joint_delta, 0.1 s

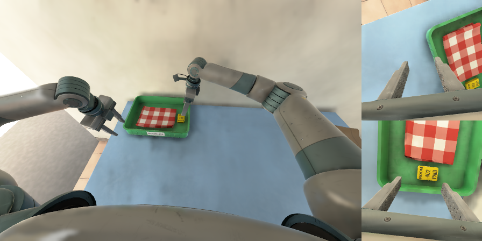R joints 77 16 -81 87 80 -84 -18, 636 30 152, 2 19 -98, 100 -3 1, 92. L joints 69 72 -70 143 74 -91 147, 431 337 201, 21 0 -98, 96 -20 21, 60. Torso joints 761. Base. Head 5 52. Camera 130 9 678, 61 5 -79, 9 -100 0

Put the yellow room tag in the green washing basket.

R516528504577491472604500 B500500500
